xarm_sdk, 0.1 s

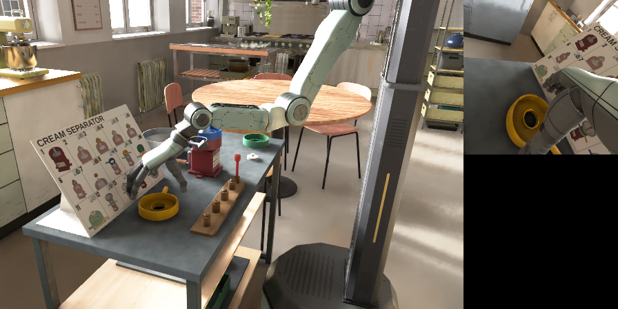R 556 479 73, 3 2 -100, 78 63 4, 115, tips 19 -20 143, 27 133 145, 5 133 146, -16 134 141. Base. Camera 64 1337 599, 27 -88 -38, -95 -30 3
arm.set_servo_cartesian([556.1, 479.1, 73.0, 177.8, 0.1, 128.7])
arm.set_gripper_position(850)
arm.move_thumb(19.3, -20.3, 143.2)
arm.move_index(27.1, 132.6, 144.9)
arm.move_middle(5.0, 133.1, 146.0)
arm.move_ring(-16.0, 133.6, 141.2)
base.move(0.0, 0.0, 0.0)

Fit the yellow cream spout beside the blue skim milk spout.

arm.set_servo_cartesian([557.1, 480.9, 69.5, 177.3, 0.0, 128.7])
arm.move_thumb(20.0, -20.1, 142.8)
arm.move_ring(-16.0, 134.2, 141.5)
base.move(0.1, 0.0, 0.0)
